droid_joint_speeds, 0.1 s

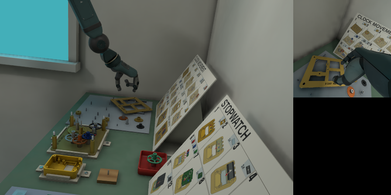R joints 6 64 88 -13 27, 713 -38 901, 14 26 -96, 89 -46 1, 29, tips 15 16 124, 15 77 125, 7 43 74. Torso joints 792. Base. Camera 257 -950 1230, 49 80 -33, 87 -49 10

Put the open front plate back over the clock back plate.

[-0.09, 0.53, -0.55, -0.04, 0.12, 0.69, 0.000, 0.000, 0.000, 0.000, 0.000, 0.000, 0.000, 0.000, 0.000, 0.000, 0.000, 0.000, 0.00]
